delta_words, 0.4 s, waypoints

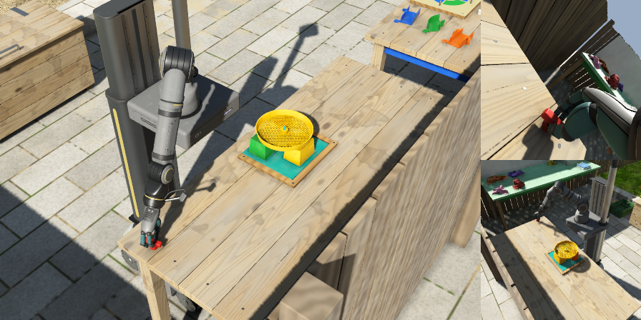R -279 1302 1020, 0 100 0, -42 0 -91, 15, tips 13 25 104, 18 53 105, 4 54 105. Base. Camera 1335, -1 69 72, 100 2 0

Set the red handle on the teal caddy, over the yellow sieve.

R down 4 close 15t501508498i500494498m500497499 B500500500
